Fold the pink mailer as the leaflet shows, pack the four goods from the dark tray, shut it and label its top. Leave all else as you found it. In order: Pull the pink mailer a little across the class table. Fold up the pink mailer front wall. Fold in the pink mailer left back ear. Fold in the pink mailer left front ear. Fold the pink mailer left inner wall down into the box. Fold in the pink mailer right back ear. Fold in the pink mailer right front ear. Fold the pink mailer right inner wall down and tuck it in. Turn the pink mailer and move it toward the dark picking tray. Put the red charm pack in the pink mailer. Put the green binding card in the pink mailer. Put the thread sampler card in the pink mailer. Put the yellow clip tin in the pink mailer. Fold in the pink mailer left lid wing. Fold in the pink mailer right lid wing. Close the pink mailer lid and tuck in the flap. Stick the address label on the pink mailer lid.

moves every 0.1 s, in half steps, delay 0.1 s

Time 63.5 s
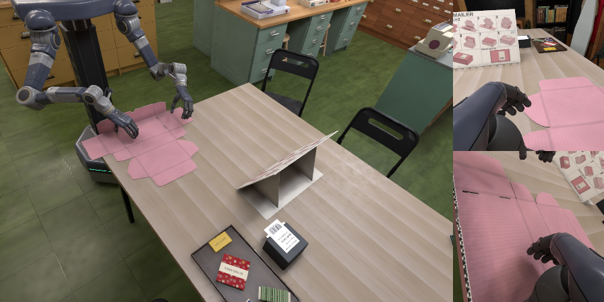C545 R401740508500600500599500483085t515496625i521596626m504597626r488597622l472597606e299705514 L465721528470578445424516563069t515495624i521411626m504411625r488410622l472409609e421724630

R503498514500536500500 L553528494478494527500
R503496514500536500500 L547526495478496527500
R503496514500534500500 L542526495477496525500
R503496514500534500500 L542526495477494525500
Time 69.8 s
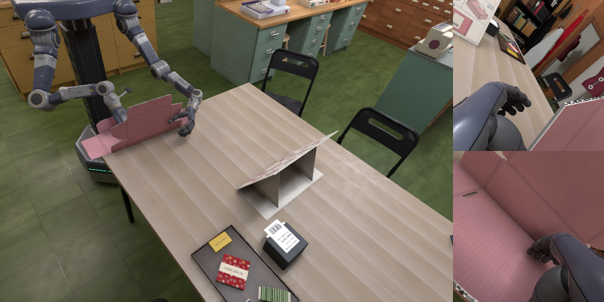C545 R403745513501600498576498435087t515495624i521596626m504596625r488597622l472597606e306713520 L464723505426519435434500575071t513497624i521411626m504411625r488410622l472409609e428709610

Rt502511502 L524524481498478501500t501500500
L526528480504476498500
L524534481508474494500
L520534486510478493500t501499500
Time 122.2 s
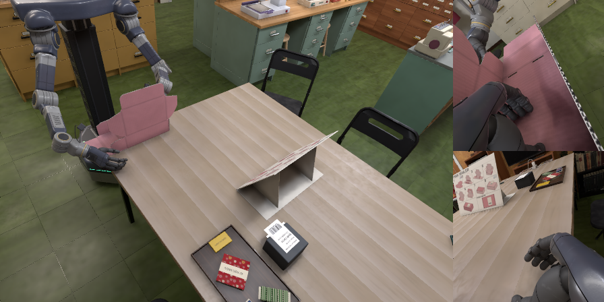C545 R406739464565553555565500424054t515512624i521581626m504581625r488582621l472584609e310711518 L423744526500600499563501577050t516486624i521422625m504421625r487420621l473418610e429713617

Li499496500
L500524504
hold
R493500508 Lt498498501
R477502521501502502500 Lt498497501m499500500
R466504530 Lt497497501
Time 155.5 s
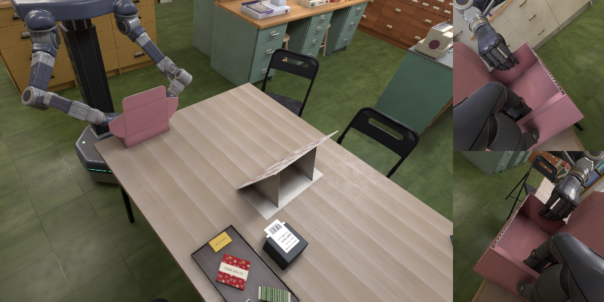C545 R394734502510599509575486565005t516533624i522552625m504553625r487553622l472554609e305704513 L437734540489599491576514564004t515465623i521446625m504446625r488446622l472444609e434711624

R497448499 L502450504
R497430499 L501430502
R497428499 L501428502
R497432499 L502432504
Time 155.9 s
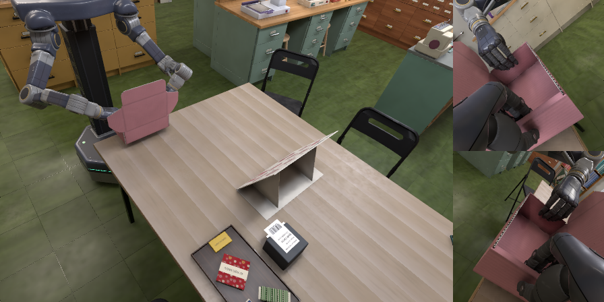C545 R394724502510599509575487565005t515533624i521552625m504553625r487553622l472554610e306700510 L437724540489599491576514564004t515465623i521446625m504446625r487445622l472444609e437707622

R497434499 L502434504
R497442499 L502440504
R496464500e502478490 L502464504
hold
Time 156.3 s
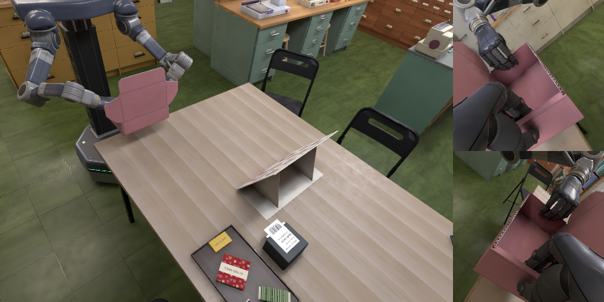C545 R394711502510599509575487565005t515533624i521552625m504553625r487553622l472554610e308694507 L437711540489599491576514564004t515465623i521446625m504446625r487445622l472444609e440701619

R496498497 L501498502
hold
hold
B501496503
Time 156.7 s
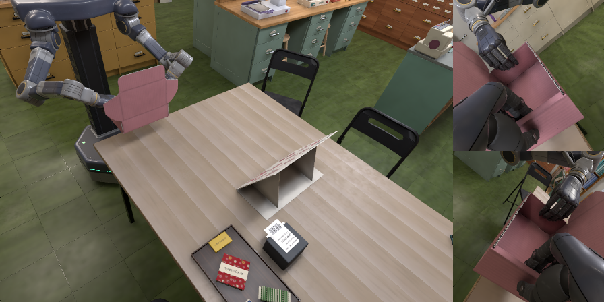C545 R394709502510599509575487565005t515533624i521552625m504553625r487553622l472554610e307692507 L437709540489599491576514564004t515465623i521446625m504446625r487445622l472444609e440701619

B503490507
B505483511
B506476515
B508470519
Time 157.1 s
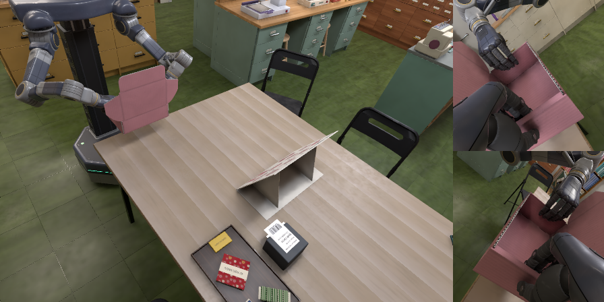C545 R394709500510599509574487566005t515533624i521552625m504553625r487553622l472554610e307692503 L437709539489599491574514565004t515465623i521446625m504446625r487445622l472444609e438701617

B510464523
B512459526
B514454530
Ll499501500 B515449533
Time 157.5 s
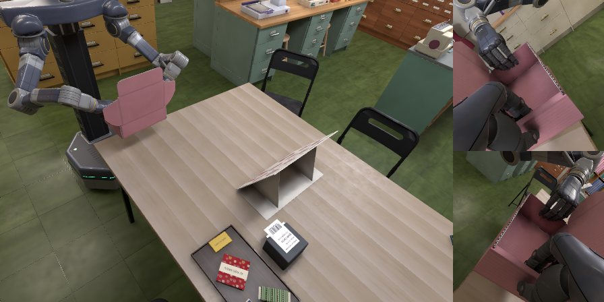C545 R394709491509599510569487571005t515533624i521552625m504553625r487553622l472554610e307692488 L434709532490599490570514570004t515465623i521446625m504446625r487445622l472444609e429701611

B516445536
B517442538
Ll501502499 B518438540
B519436541
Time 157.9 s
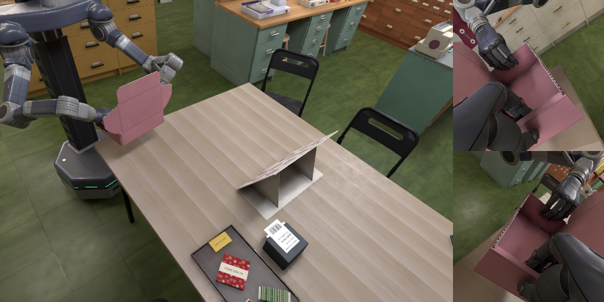C545 R395709478508599511561487578005t515533624i521552625m504553625r487553622l472554610e310692465 L430709523491599489562514578004t515465623i521446625m504446625r487445622l472444609e417701601

B520434543
B521433544
B521433544
Rt501518493i499487494l500498499 B520433543
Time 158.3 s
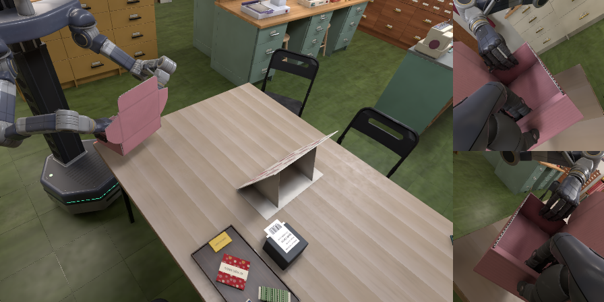C545 R398709461507599512550487586005t515533624i521552625m504553625r487553622l472554610e315692437 L427709511493599488551514585004t515465623i521446625m504446625r487445622l472444609e404701586

B520434543
B520435542
Li499513494m500504498l500501500 B519437541
B518440539
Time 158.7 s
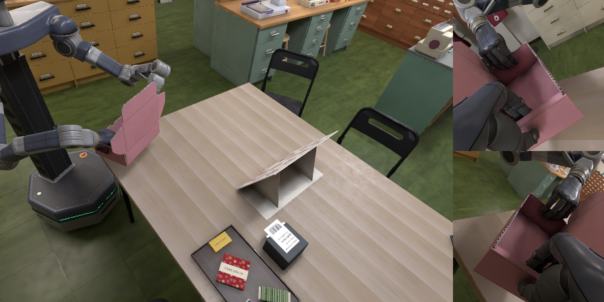C545 R404709445505599513538486592005t515533623i520552625m504553625r487553622l471554609e325692411 L426709498494599487539514591004t515465623i521446625m504446625r487445622l472444609e393701570

B517444537
B515448534
B514452531
L499498507 B513456528
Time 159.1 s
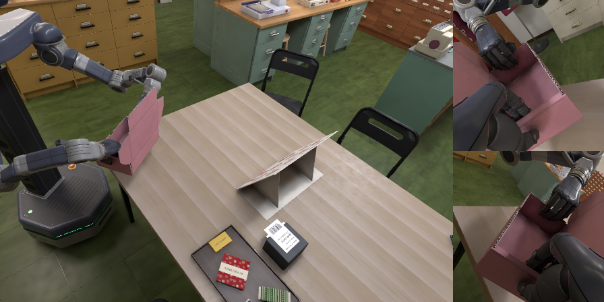C545 R411710432504599513527486595005t515533623i520552625m504553625r487553622l471554609e336692389 L427709487496599487528514595004t515465623i520446625m504446625r487445622l472444609e385701555

B511462525
B509468521
B507474517
B505480513
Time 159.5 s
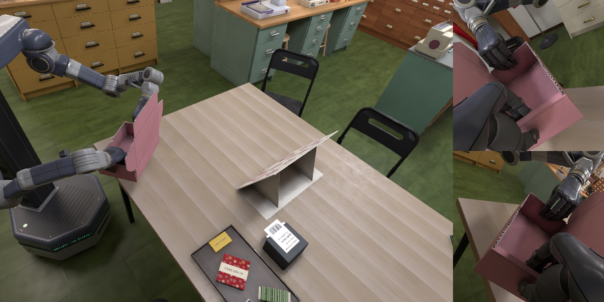C545 R416710424503599514519486597005t515533623i520552625m504553625r487553622l471554609e345692375 L428709480497599486521514597004t515465623i520446625m504446625r487445622l472444609e381701545

B503487508
B502493504
B502496503
B504493507
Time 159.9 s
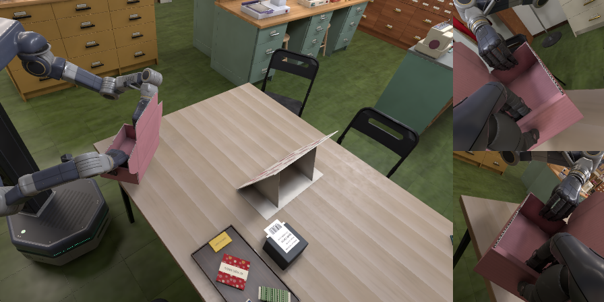C545 R418709421502599514517486598005t515533623i520552625m504553625r487553622l471554609e349692370 L428709477497599486518514597004t515465623i520446625m504446625r487445622l472444609e380701541

B507486513
B512478520
B516471526
B519465532
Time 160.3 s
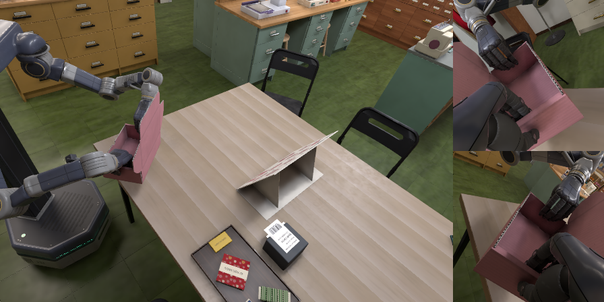C545 R422709421502599513513487598005t515533623i520552625m504553625r487553622l471554609e355692366 L430709478498599486514514598004t515465623i520446625m504446625r487445622l472444609e379701538

B522459538
B526454543
B528450546
B530447549
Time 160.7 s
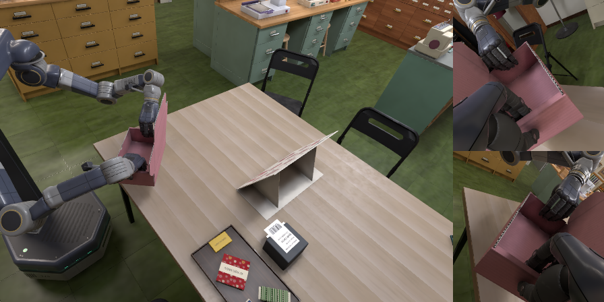C545 R435709417500599513501487599005t515533623i520552625m504553625r487553622l471554609e374692355 L436709474500599486503514599004t515465623i520446625m504446625r487445622l472444609e379701529

B532444552
B534442554
B534441555
B534440556
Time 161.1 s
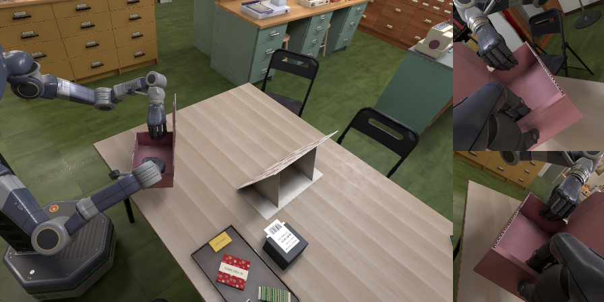C545 R453709414498599513486486598005t515533623i520552625m504553625r487553622l471554609e403692344 L445709471502599486487514598004t515465623i520446625m504446625r487445622l472444609e380701516

B534441555
Lt501484495m500503499r500502499l501502499 B534443553
B532445551
B529448549
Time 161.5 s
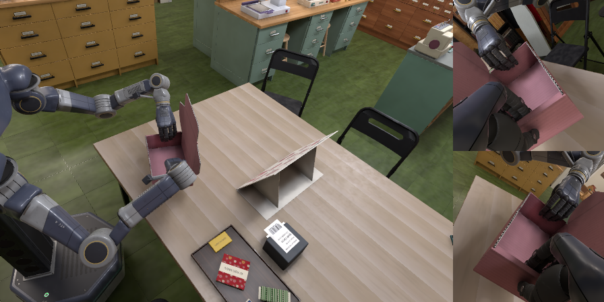C545 R473709415496599513469486594005t515533623i520552625m504553625r487553622l471554609e436692337 L456709469504599487470514594004t515465623i520446625m504446625r487445622l472444609e383701503

B527452545
B524457540
B521462535
Rt502518494i500486494r500498499 B518468529
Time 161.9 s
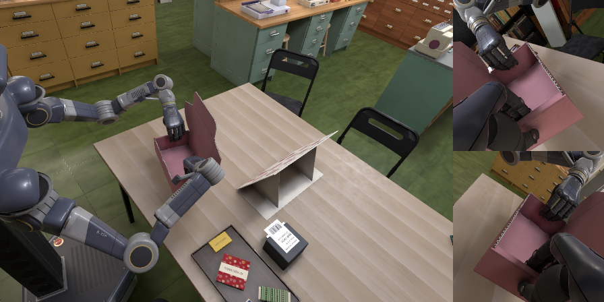C545 R489709418494599512456486589005t515533623i520552625m504553625r487553622l471554609e463692336 L464709470506599487457514589004t515465623i520446625m504445625r487445622l472444609e388701492

B514475523
B510482517
Ri499487495 B506488511
hold
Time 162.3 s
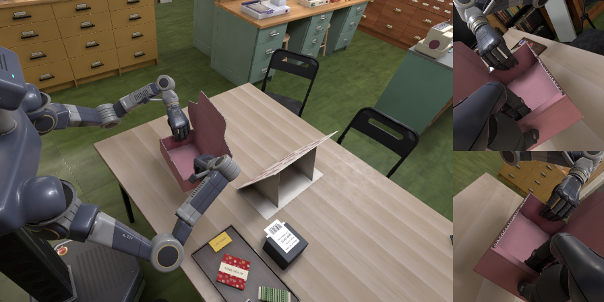C545 R498710421493599512450486585005t515533623i522552625m504553625r487553622l472554609e477692337 L469710470507599488451514586004t515465623i520446625m504445625r487445622l472444609e391701487

hold
Ri497489495r501498500 Lt502483494l500501500
hold
hold
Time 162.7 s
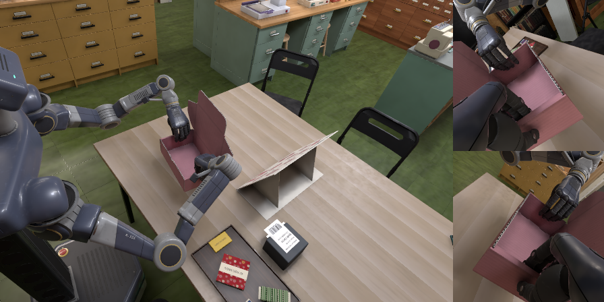C545 R498709421493599512449486585005t515533623i522552626m504553625r487553622l472554609e479692337 L468709471507599488450514586004t515465623i520446625m504445625r487445622l472444609e391701487

Ri499487494r500497499l501498500
hold
hold
R489510501 L492512502500502500500
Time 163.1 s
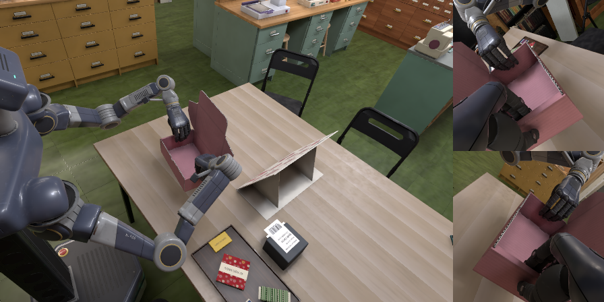C545 R498709421493599512449486585005t515533623i522552625m504553625r487553622l472554610e479692337 L469709471507599488450514586004t515465623i520446625m504445625r487445622l471444609e391701487

R481526503500502500500 L487526504
R473538505500504500500 L479538508500502500500
R467546505500506500500 L472546512500504500500
R462552505500506500500 L470550513500504500500
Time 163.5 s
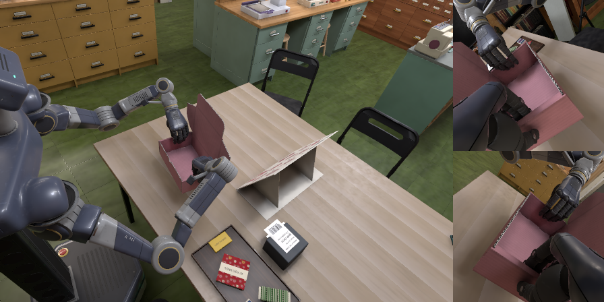C545 R495715422493599512450487586005t515532623i522551625m504553624r487553622l472554610e477697336 L466715472506599488452514586004t515465623i520446625m504445625r487445622l472444609e389704486

R461552506500506500500 L470552513500504500500
R467548505e477532489 L474550511500504500500
R475544504502504499500e482524491 L481544507500504500500
R485538501 L488536504
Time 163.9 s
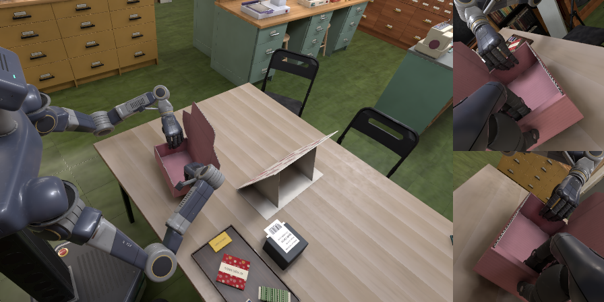C545 R487726424494599512453487587005t515532623i522551625m504553624r487553622l472554610e471705333 L460727474506599487455514588004t515465623i520446625m504445625r487445622l471444609e383710484

R493528499 L492528502
R497520499 L496520502
R497516499t501514496i498491496m500498499l500498499 L498514501t501487496i501510496r500501500
Rt500505499i499497499m500499500r500499500l500499500 L497508499t500496499i500503499m500501500l500501500
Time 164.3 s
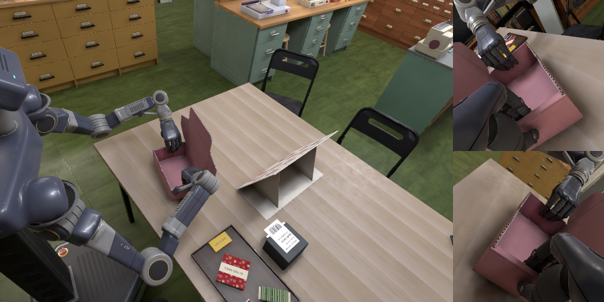C545 R485734424494599512454486588005t515532623i522551625m504553624r487553622l472554610e468709332 L459733475506599487456514589004t515465623i520446625m504445625r487445622l472444609e381713483

Rt500499500i500501500m500501500r500501500l500501500 Lt500501500i499499500m500499500r500499500l500499500
Rt500498500i501502500m500502500r500502500l500502500 Lt500502500i499498500m500498500r500498500l500498500
Rt500497500i501503500m500503500r500504500l500503500 L499502498500500500500t500503500i499497500m500496500r500496500l500496500
Rt500496500i501504500m500504500r500504500l501503500 Lt500504500i500496500m500496500r500495500l500495500
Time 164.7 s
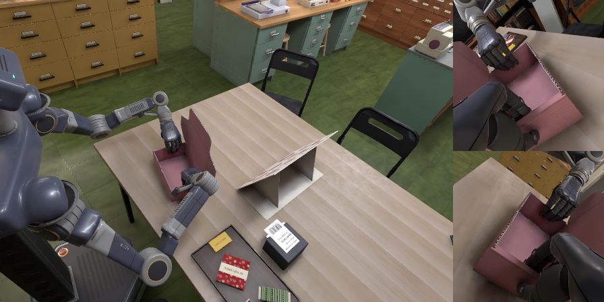C545 R485734424494599512454486588008t515531624i522553626m504554625r487554623l472555610e468710332 L459734475506599487456514589008t514467624i520444625m504444626r487444622l472443610e380713482

Rt500492500i501516500m500512500r501510499l500512500 Lt500508500i500489500m500489500r500489500l500490500
Rt500496500i499512499r501507499l500510500 L497496499t500505501i501490500m500491500r501492499l500491500
Rt500499501i499509500r501508499l500507499 Lr501494500l501492500
Ri498502500r500506500l500505499 Li501498500
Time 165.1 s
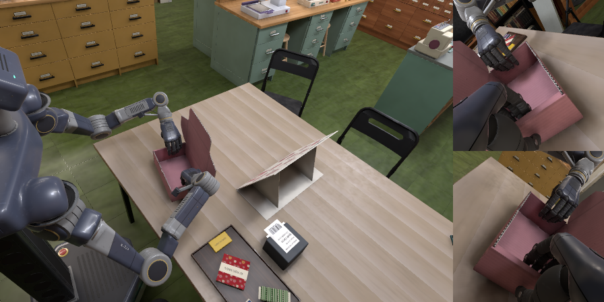C545 R485735424494599512455486588026t515524624i523566625m504564625r488562622l472565610e468710332 L459735475506599487456514589024t514474624i520435625m504435625r487434622l472434610e380713482

R498496501t500498500i499504500m500505500r500508500l500508500 L498496501t501502500i501497500m500497500r500496500l501496500
R496478504t500497500l500507500 L493478508502498499500t501504500i501496500m500496500r500495500l500496500
R495458507i500503500 L487458515t500503500i500497500m500497500r500497500l500498500
R496442502t500498500i500502500m500502500r500502500l500502500 L487442515499498498500t500503500i500497500m500497500r500497500l500497500
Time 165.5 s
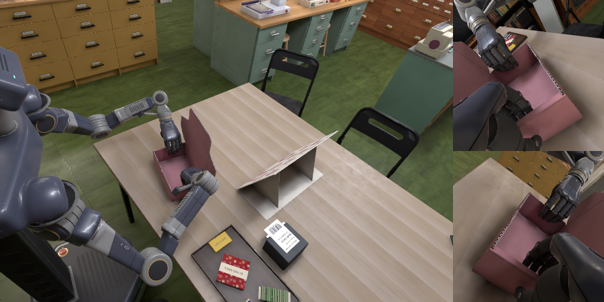C545 R485733424494599512455486588031t515524624i521570625m504570625r488571622l473573609e468709333 L458733476506599488455514588030t515476625i521431625m504430626r488430622l473428610e380713483

R503438487t500496500i500504500m500504500r500504500l500504500 L492440511t500499500i500501500m500501500r500502500l500501500e504474521
R512452461t500492500i500508500m500508500r500508500l500508500 L492466511491498491500r500502500
R517470436 L490496512482498482500
R519478426e494494456 L489508510476496479500
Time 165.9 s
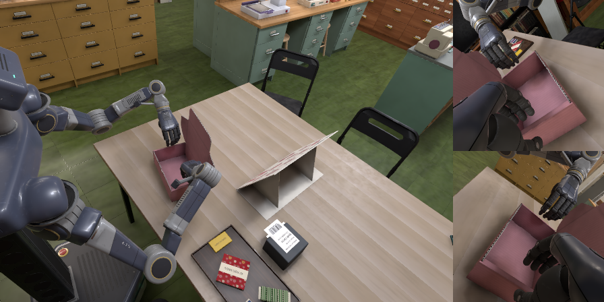C545 R486721421494599512455486588041t515519624i521575625m504575625r488576622l473578609e471705332 L456722479510598485454518587032t515477625i521430625m504430626r488430622l473427610e380709486

R519480430e495492460 L489510510476496479500
R512488456 L489510510478496478500
L490510512478496478500
R497498499 L488512513476498479500
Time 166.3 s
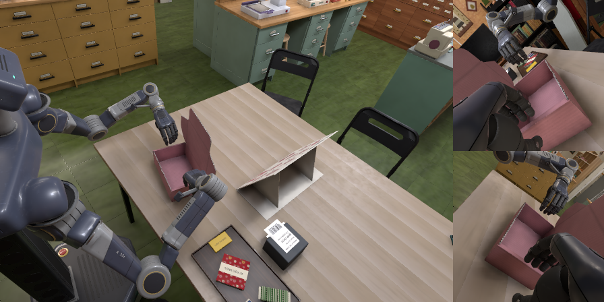C545 R490717408494599513455486588049t515515624i521579625m504579625r488580622l473582609e469704323 L455724481526591468457540581030t515476625i521430625m504430625r488430622l473428610e374716482

L489514510479498481500
L494526505487498488500
L497538499
L498526496
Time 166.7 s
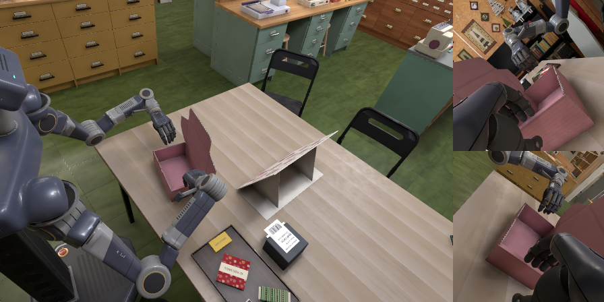C545 R489717408494599512455486588049t515515624i521579625m504579625r488580622l473582609e470704323 L454728483539581456462557573030t515476625i521430625m504430625r488430622l473428610e372720478

L499508498
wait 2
L497498499
hold
R498498496 L496498500
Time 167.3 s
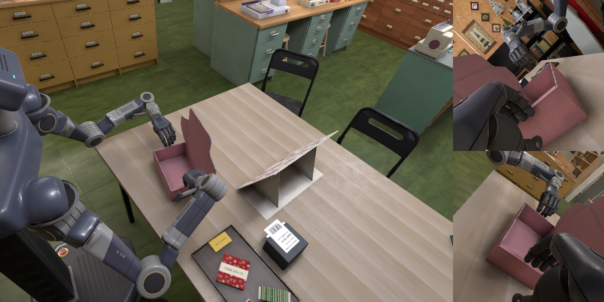C545 R490717408494599512455486588049t515515624i521579625m504579625r488580622l473582609e470704323 L454731483539581456462557573030t515476625i521431625m504430625r488430622l473428610e372720478

R497498495
hold
L497498499
hold
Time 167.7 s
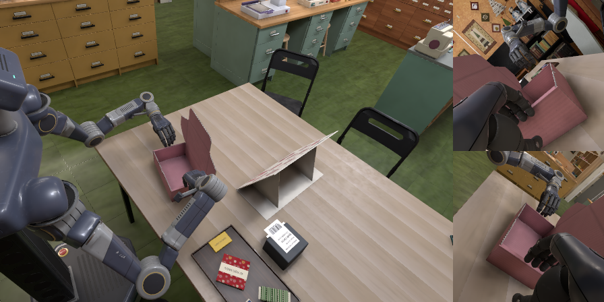C545 R489717407494599512455486588049t515515624i521579625m504579625r488580622l473582609e469704323 L453731483539581456462557573030t515476625i521431625m504430625r488430622l473428610e372721478

hold
Rt500499500i500502500
Rt500490501i500513499m500507500r500502500
Rt499474498i500526495m500520498r500513499l499507499
Rt499461490i500542486m500536492r500529495l498520494
Rt500461484i500538483m500541485r500539488l497533484
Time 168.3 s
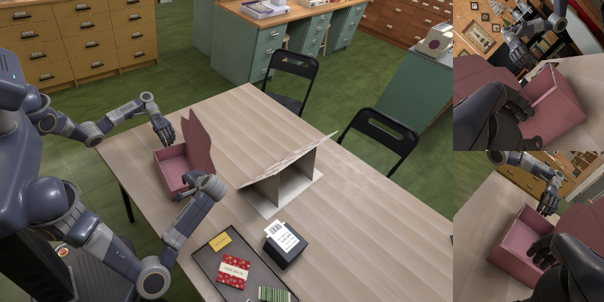C545 R489717407494599512455486588082t514498625i521598623m504592624r488587621l472586609e469704323 L453731483539581456462557573030t515476625i521431625m504430625r488430622l473428610e372721478

Rt499474485r500536485l498532479
Rt501487489m500514492r500523488l500520484
Rm500507496r500511493l500509491
Rr500504497l499505494
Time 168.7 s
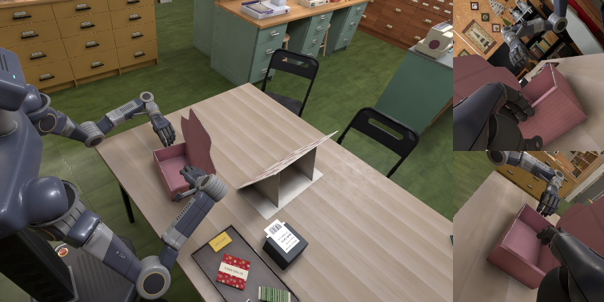C545 R489717407494599512455486588096t514465608i521629607m504627610r488628606l470621588e469704323 L453731483539581456462557573030t515476625i521431625m504430625r488430622l473428610e372721478

R507500487498504501500t501505506i500494506m500494506r500493506l501495505 L497494499
R527504455498514501500t500512510i500489510m500488510r500489510l502492508 L495482498505500502500
R545506428497522499500t500512509i500488510m500487510r500488509 L496472496506500504500
R551508419496524500500t500510506i500486509m500488508r500488508l501491508e480498456 L502476486
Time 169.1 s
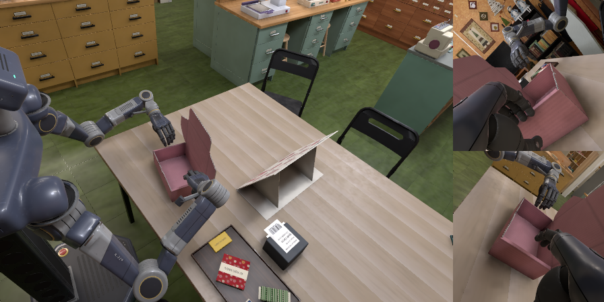C545 R494718401495599512461487591096t515471614i521622614m504621617r488622612l471617592e468705321 L453729483538582458462555574030t515476625i521431625m504430625r488430622l473428610e371720478

R550508421496524500500t500506503i500492505m500494504r500494504l500497503e484494459 L506486481
R550508421495524498500i500494503m500495503r500496503l500496504 L507496483
R550508421495524498500t500503502m500498501r500498502 L504506487
R550508421496524500500i500498501r500498501l500497502 L501512493
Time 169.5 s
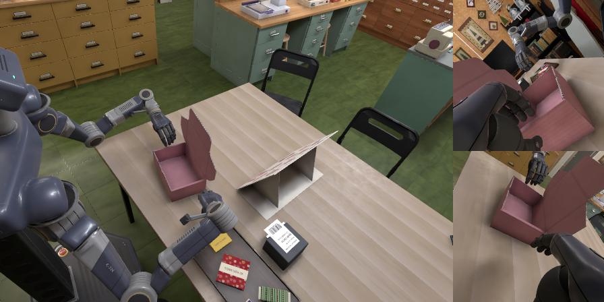C545 R506720383497600509479491597096t515480618i521611621m504612622r488614618l472611598e463705311 L454726479537583458461555574030t515476625i521431625m504430625r488430622l473428610e372721477

R551508423496524500500t500500499i500496501m500497500 L499514498
R551506423495524498500t500497498i500501500m500499500e493484472 L498516501
R551506423493524499500t500502501i500501500 L497514499
R550508421493526499500m500501500l500502499 L497514499
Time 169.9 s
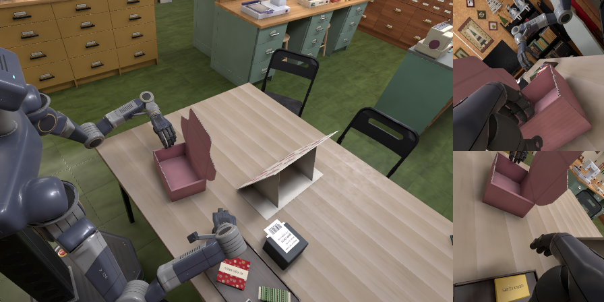C545 R517721365498600506497494600096t515480618i521610622m504610623r488612619l473606601e461703305 L455729479538583458462555574032t515476625i521429625m504429626r488430622l473428610e372721476

R551510423495526498500t500503502m500501500 L500514500i500503500m501502500
R551516423495524498500 L499514498
R545528433495524498500l499502498e496492487 L499512498i500505500
R527546460496524500500l499501499e485508492 L499506498m500504499
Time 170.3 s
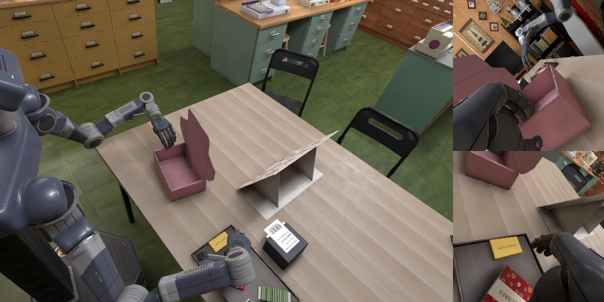C545 R529725348499600502517498599096t515483620i521611622m504611623r488612619l473608600e460701301 L455729479538582458462556574033t515476625i521427626m504428626r488430622l473428610e372721476

R510548484496520500500e481520498 L499502498i500506499
R501526497497512499500 Li500506499m500504499
R498504501
hold
